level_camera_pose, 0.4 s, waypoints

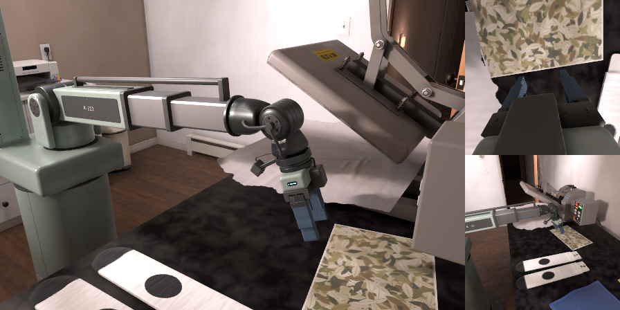R 154 392 648, 31 94 -14, -40 -1 -91, 71. Camera 489, -1 35 94, 100 2 0
R538598412531594486460499409071

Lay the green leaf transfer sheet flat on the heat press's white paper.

R549618416531594486459499409071
